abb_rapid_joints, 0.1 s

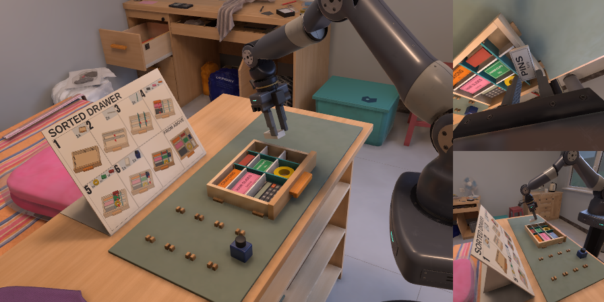R joints 35 61 59 0 81 0, 472 -290 110, -29 19 -94, -56 -83 0, 31. Torso joints 512. Base. Camera 284 801 741, 26 -81 -53, -96 -26 -7
MoveAbsJ [34.9,60.7,58.8,-0.3,80.8,-0.4], vmax, fine, tool0;
g_MoveTo 31.2;
Set_torso [512.1];
Set_base [0.0,0.0,0.0];

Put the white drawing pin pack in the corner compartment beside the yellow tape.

MoveAbsJ [32.7,60.0,62.8,-4.6,85.7,-7.8], vmax, fine, tool0;
g_MoveTo 26.4;
Set_base [-0.1,0.0,0.0];
